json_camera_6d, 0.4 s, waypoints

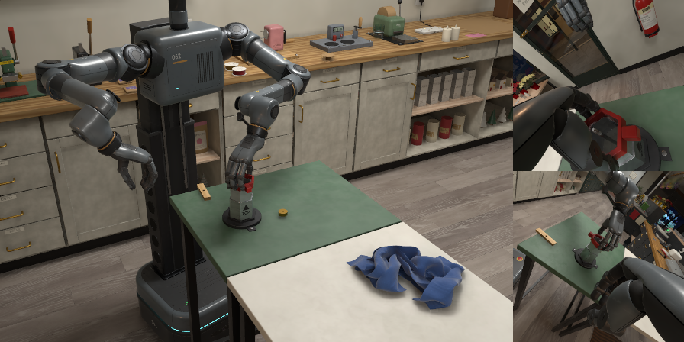R -317 33 1449, 1 89 46, 91 -20 36, 14, tips 17 31 123, 25 62 125, 6 62 124, -14 62 121. L -46 23 1642, 0 89 46, 55 -39 74, 72, tips 17 -4 124, 28 -93 125, 6 -93 125, -16 -88 121. Base. Camera 923, -1 -89 -46
{"right": {"position": [-0.317, 0.033, 1.449], "rotation": [-0.416, -0.415, 0.809, 0.909, -0.200, 0.365], "gripper": 0.014, "thumb": [0.017, 0.031, 0.123], "index": [0.025, 0.062, 0.125], "middle": [0.006, 0.062, 0.124], "ring": [-0.014, 0.062, 0.121]}, "left": {"position": [-0.046, 0.023, 1.642], "rotation": [-0.834, -0.257, 0.488, 0.551, -0.386, 0.740], "gripper": 0.072, "thumb": [0.017, -0.004, 0.124], "index": [0.028, -0.093, 0.125], "middle": [0.006, -0.093, 0.125], "ring": [-0.016, -0.088, 0.121]}, "base": [0.000, 0.000, 0.000]}

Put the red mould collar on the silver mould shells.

{"right": {"position": [-0.317, 0.033, 1.449], "rotation": [-0.416, -0.415, 0.809, 0.909, -0.200, 0.365], "gripper": 0.014, "thumb": [0.017, 0.031, 0.123], "index": [0.024, 0.062, 0.125], "middle": [0.006, 0.062, 0.124], "ring": [-0.014, 0.062, 0.121]}, "left": {"position": [-0.047, 0.048, 1.655], "rotation": [-0.835, -0.257, 0.487, 0.551, -0.386, 0.740], "gripper": 0.058, "thumb": [0.019, -0.027, 0.123], "index": [0.027, -0.081, 0.126], "middle": [0.006, -0.081, 0.124], "ring": [-0.016, -0.088, 0.121]}, "base": [0.000, 0.000, -0.001]}
